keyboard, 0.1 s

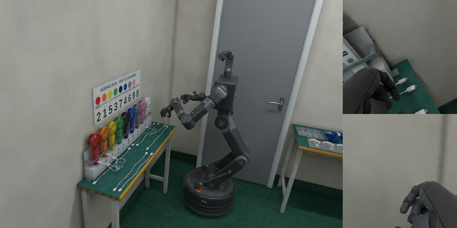R 162 862 2448, -74 67 -9, -41 -34 85, 12, tips 17 28 106, 18 66 108, 7 44 74, -10 40 66, -21 39 60. L 12 921 2148, 10 96 26, 94 0 -34, 9, tips 18 -29 106, 18 -64 108, 6 -43 74, -10 -40 66, -22 -39 60. Base. Camera 1023, 3 38 92, 100 -7 0

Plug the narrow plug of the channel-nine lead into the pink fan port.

R> x1 L> a3 f14 s2 x1
